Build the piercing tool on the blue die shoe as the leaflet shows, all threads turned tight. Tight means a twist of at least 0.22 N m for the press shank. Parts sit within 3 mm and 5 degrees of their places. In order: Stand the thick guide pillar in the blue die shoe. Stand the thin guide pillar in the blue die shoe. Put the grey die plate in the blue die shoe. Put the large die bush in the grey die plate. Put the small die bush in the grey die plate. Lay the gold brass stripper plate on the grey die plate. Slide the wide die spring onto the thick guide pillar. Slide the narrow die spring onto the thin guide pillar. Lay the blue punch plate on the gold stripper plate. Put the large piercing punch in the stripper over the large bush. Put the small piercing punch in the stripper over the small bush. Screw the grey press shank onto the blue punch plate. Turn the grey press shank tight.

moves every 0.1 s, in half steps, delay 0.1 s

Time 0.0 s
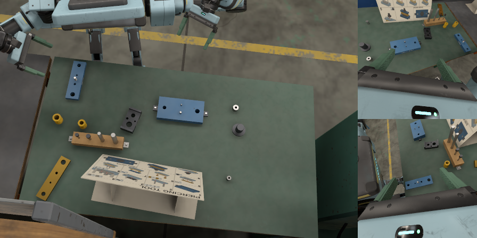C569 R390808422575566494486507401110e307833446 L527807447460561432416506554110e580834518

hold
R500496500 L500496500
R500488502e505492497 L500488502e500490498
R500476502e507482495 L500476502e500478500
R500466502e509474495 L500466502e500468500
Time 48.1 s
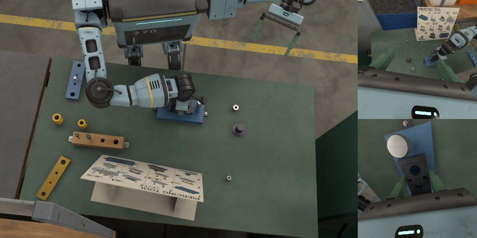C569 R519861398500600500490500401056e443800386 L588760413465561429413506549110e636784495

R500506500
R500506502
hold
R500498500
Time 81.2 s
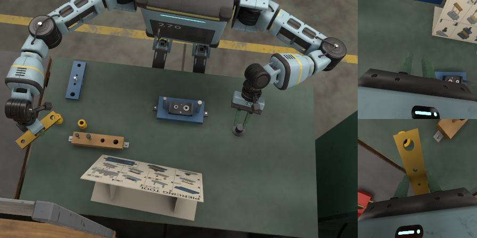C569 R376848369499600501570501428044e390791442 L571821363484582444404500527025e651785423

B498531458
B497527463
B498523468
B498519474
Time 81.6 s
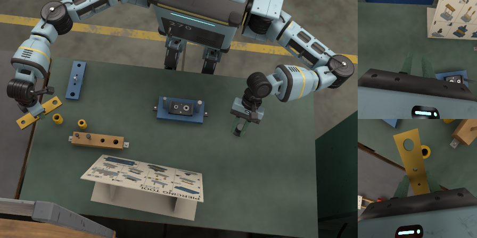C569 R376848388499600501560501420044e401791461 L568821356477582447408500540025e656785402

B499514480
B499509487
hold
hold
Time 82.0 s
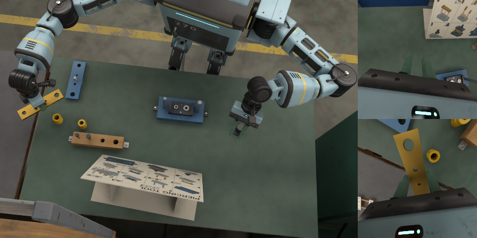C569 R376848394499600501556501417044e404791466 L567821354475582448410500544025e656785397

hold
hold
hold
R529490502500504500500
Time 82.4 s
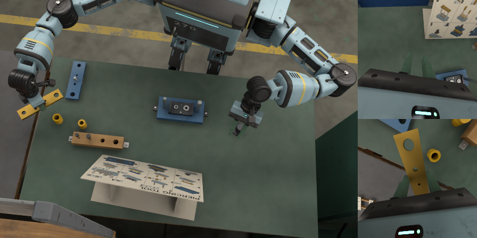C569 R375848394499600501556501417044e404791466 L566821354475582448410500544025e656785397

R558484506500508500500
R584478509500510500500
R602474509500512500500
R612474510499514498500
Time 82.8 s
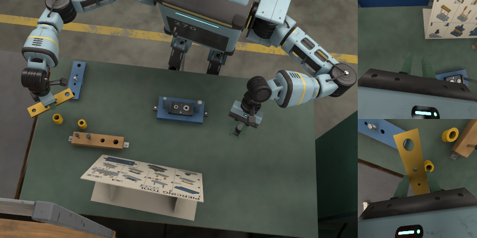C569 R392845396499600501550501413044e401790472 L566821354475582448410500544025e656785397

R615474511499514498500
R616476513502514499500
R617474510502516499500
R617474510499516498500
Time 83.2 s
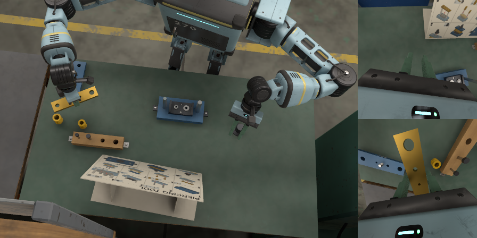C569 R417840398499600501539501408044e401790473 L566821354475582448410500544025e656785397

R617476510499514498500e509492478
R617478512500514500500e512490468
R619478509500514500500e516492458
R617480510502514499500e522496451
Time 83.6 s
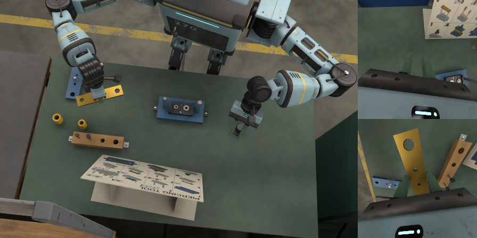C569 R442836400499600500529501404044e403789466 L566822354475582448410500543025e656786397

R617476510499514498500e529494445
R617478512499514498500e533494441
R617482512500514500500e541494433
R617480510500516500500e549492431
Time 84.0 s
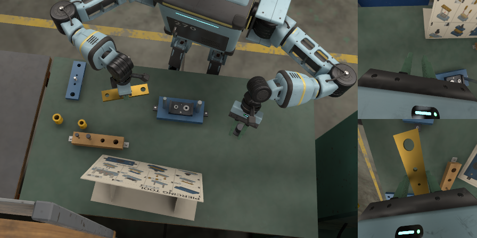C569 R468832403499600500518500402044e411788453 L566821354475582448410500543025e656785397

R617484510502516499500e558492427
R617486510500514500500e563492430
R617488512500514500500e571490431
R617490512499514498500e578492435
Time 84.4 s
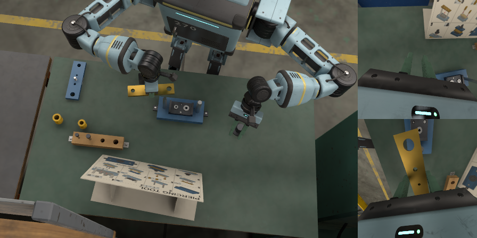C569 R493830405499600500506500400044e425786437 L566821354475582448410500543025e656785397

R617494512499514498500e584494439
R615500511500514500500e590496443
R607508512500514500500e589500452
R584514509500512500500e568504466
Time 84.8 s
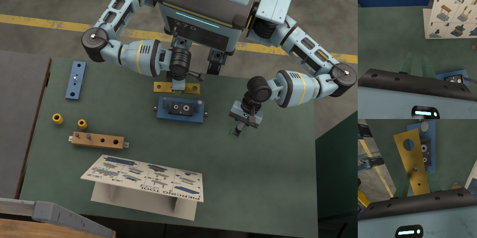C569 R518831407499600500495500400044e445786424 L567821354475582448410500543025e656785397

R558518506499508498500e548508480
R530520502499504498500e524512491
R511516500500502500500e509508497
R503508501e502504499
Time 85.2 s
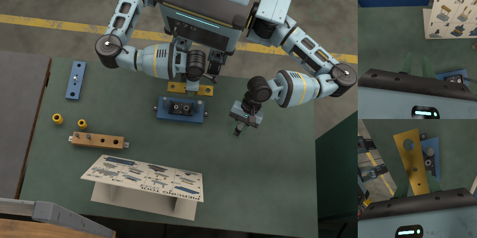C569 R527835408499600500491500400044e451787422 L566821354475582448410500544025e656785397

hold
R500496500
hold
hold
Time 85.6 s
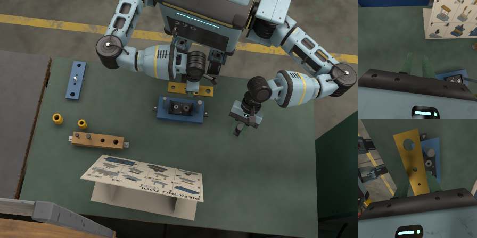C569 R527836408499600501491500400044e452788422 L566821354475582448410500544025e656785397

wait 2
R487498483
R473500467
R466502459501502502500
R468502461
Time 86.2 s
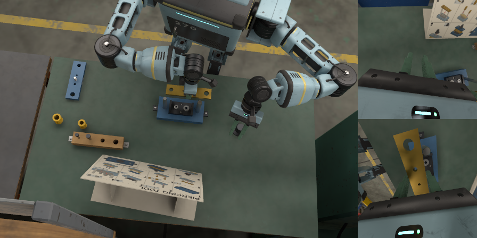C569 R523836404499600501491501400044e449788423 L567821354475582448410500544025e656785397

R478504470
R487506483498500501500
hold
R499498498
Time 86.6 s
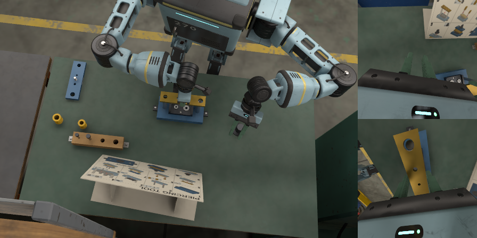C569 R519838398498600500490500400044e447789423 L566821354475582448410500544025e656785397

R500496500
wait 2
R501498502
R501502502
R500506500
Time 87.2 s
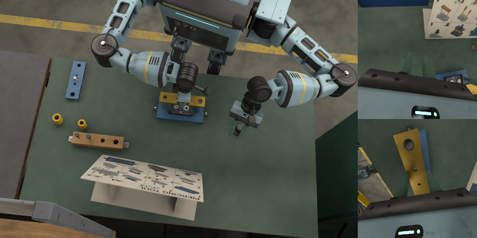C569 R519839398498600500490500400044e447789423 L566821354475582448410500544025e656785397

R500506500
hold
R501498502
hold
hold
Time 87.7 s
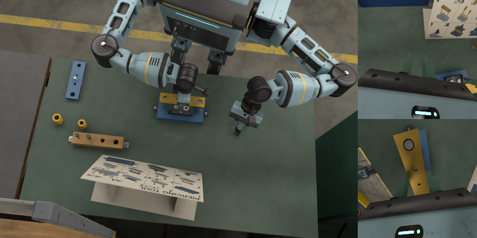C569 R519840398498600500490500400044e447790423 L566821354475582448410500544025e656785397

R500518500
R500540500
R498550501
R498546501
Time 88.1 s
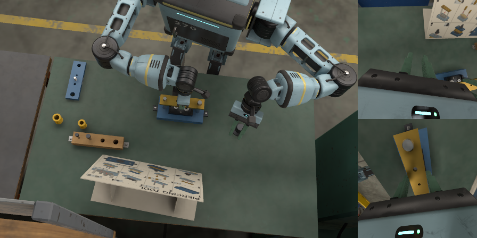C569 R519847398498600500490500400044e447793424 L566821354475582448410500544025e656785397

R498548501
R500544500
R500530500
R500512500
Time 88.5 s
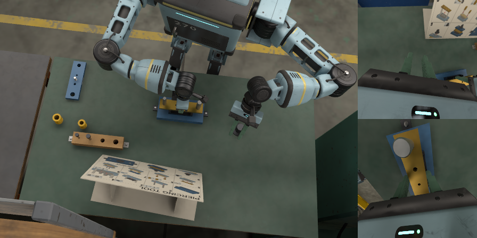C569 R519858398498600500490500400044e447800425 L566821354475582448410500544025e656785397

R498502501
hold
hold
R500502500501500502515
hold
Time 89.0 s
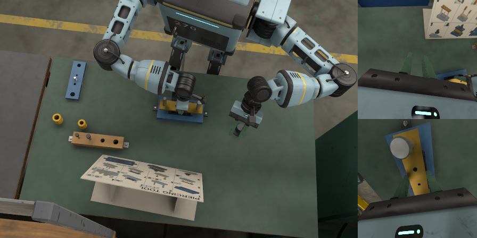C569 R519858398499600500490500400044e447800425 L567821354475582448410500544025e656785397

hold
hold
hold
hold
R500476500499504498500
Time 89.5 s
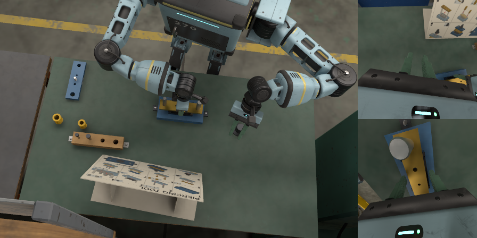C569 R519858398498600501490500400059e448800425 L566821354475582448410500544025e656785397

R498448501499508496500
R487420499498524494500
R471406498498540490500
R447408494497546486500
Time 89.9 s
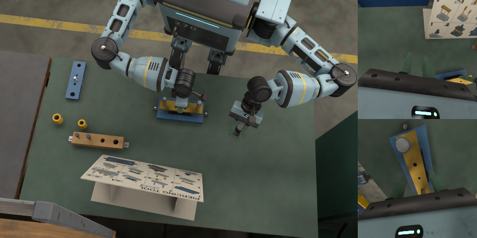C569 R517845398501600499477500403059e442793426 L567821354475582448410500544025e656785397

R422422491495548487500
R404440489493550488500
R395456488493550488500
R388472486491550488500
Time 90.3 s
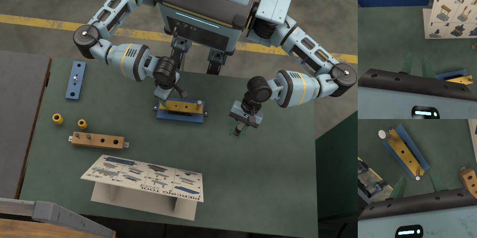C569 R499830396510599492443499418059e424789438 L566821354475582448410500544025e656785397

R384482485490550491500e423494580
R384492485490548491500
R383498484488548492500
R381506484489550493500
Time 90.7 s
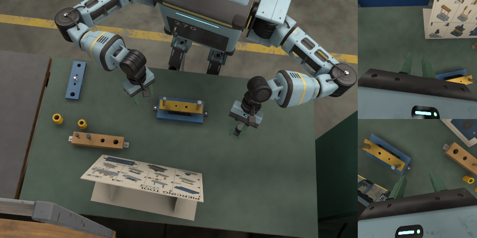C569 R474826393513597480417500445059e409789456 L566821354475582448410500544025e656785397

R379510485488550496500
R379516485486550497500
R382518486486550497500
R382522486487550499500e478504561
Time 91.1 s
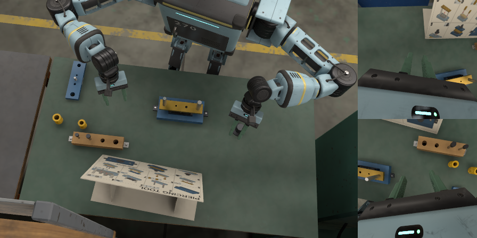C569 R447829390507594467402500480059e401791472 L566821354475582448410500544025e656785397

R380526487485548501500e484502555
R380530487486548503500
R383534488486550503500
R383540490486550503500
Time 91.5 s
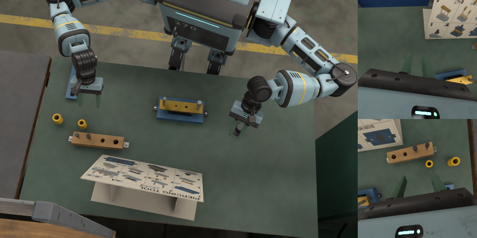C569 R424834387494591458401499512059e399792481 L566821354475581448410500544025e656785397

R385544489485550506500
R390550490488548507500
R401556492488546507500
R425552494490538508500
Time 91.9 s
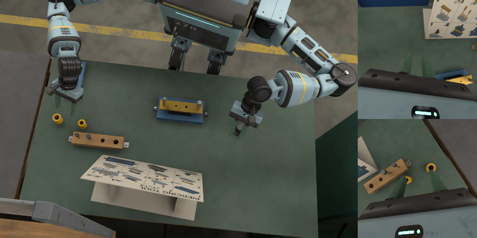C569 R399844385475586455412500548059e398796485 L566821354475582448410500544025e656785397

R452546497494528507500e504514488
R476534498495518504500
R491524499497512503500
R497512499
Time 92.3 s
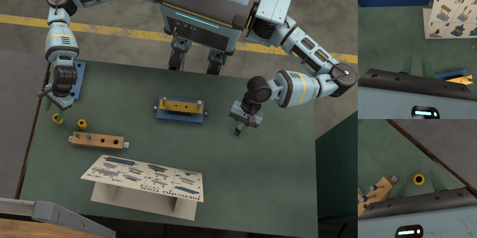C569 R387854384461582458426500568059e399800483 L566821354475582448410500544025e656785397

hold
hold
hold
R502520499500500500497
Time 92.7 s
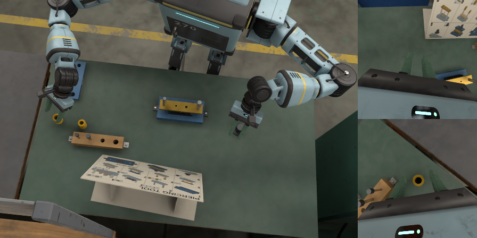C569 R387855384460582458427499569059e399801483 L566821354475582448410500544025e656785397

R503540497500500500497
R501548497
R499544498
R502538499
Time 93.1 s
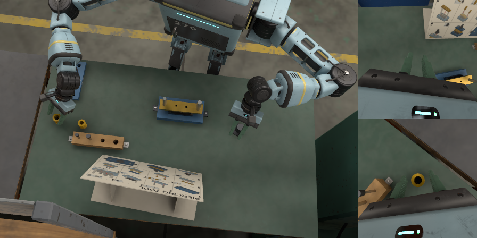C569 R387863384460582458427499569056e400803482 L566821354475582448410500544025e656785397

R500526500
R500514500
hold
R500500500
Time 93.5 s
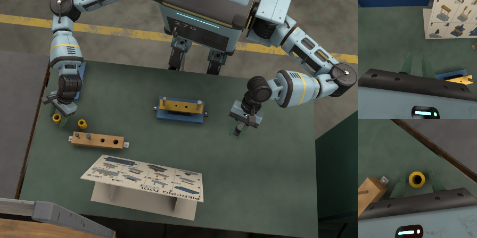C569 R387868383460582458427499569056e401806481 L566821354475582448410500544025e656785397

hold
R498500501500500500460
R498500501500500500460
R500500500500500500460
R500500500500500500462
hold
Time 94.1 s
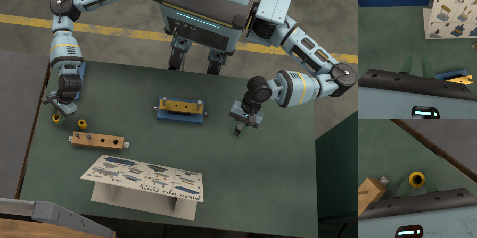C569 R387868384460581458427499569034e401806481 L566821354475582448410500544025e656785397

hold
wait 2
R509476501500496500500
R522450502500492500500
R553436504500484500500
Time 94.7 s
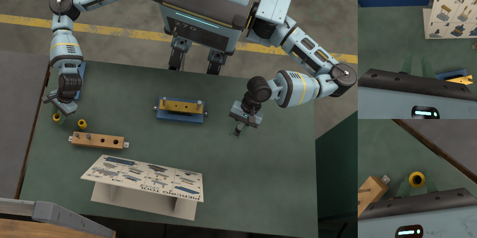C569 R388865384461581457426499567034e401805482 L566821354475582448410500544025e656785397

R584438507502476499500e490472514
R599442508502472499500e493474509
R608450509499470498500e496484506
R613456511499470498500e499490498
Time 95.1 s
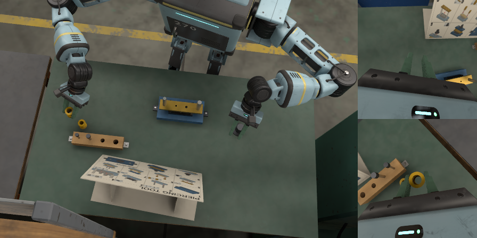C569 R409850386471582450414500550034e399799485 L567821354475582448410500544025e656785397

R613460511502472499500e500492489
R617462510500472500500e503494480
R617466512500470500500e507496472
R617466512502470499500e508498465
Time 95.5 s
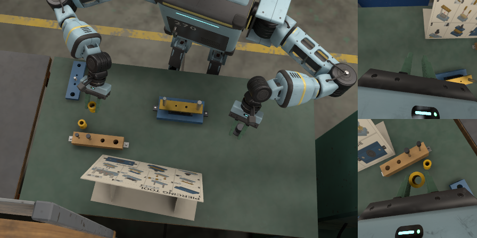C569 R434842388482582445405499530034e399798481 L566821354475582448410500544025e656785397

R617468512502472499500e511498455
R617470512500472500500e515498448
R618472514500470500500e520500444
R620472513499470498500e526500437
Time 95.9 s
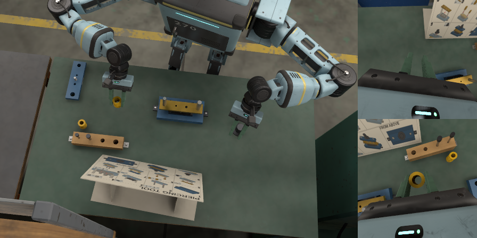C569 R457836391492582443401499512034e402798473 L566821354475582448410500543025e656785397

R620474513499472498500e534498430
R619478516502472499500e540498423
R618478514502472499500e547496421
R619482516500470500500e556496422
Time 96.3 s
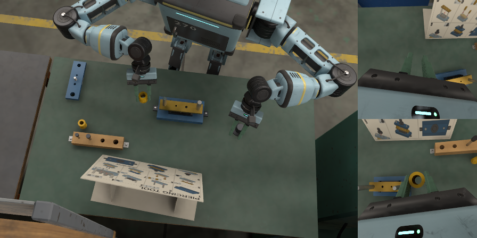C569 R486830394507582444401500487034e412797453 L566821354475582448410500543025e656786397

R621482515500470500500e563494423
R621488517500472500500e570496425
R619492516500472500500e576498429
R619498516499472498500e578502435
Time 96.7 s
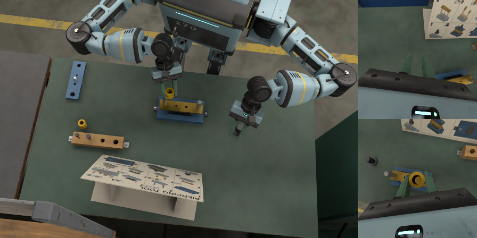C569 R513828398519582446406499466034e427796437 L566821354475582448410500543025e656785397

R613506516501472497500e578506446
R588514512500478500500e561510463
R559520510500484500500e541512478
R532524505499490498500
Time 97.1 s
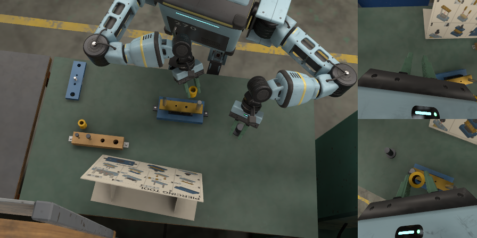C569 R531830400527582450412499452034e439797428 L567821354475581448410500543025e656785397

R514520503499494498500
R503510501500496500500
hold
hold
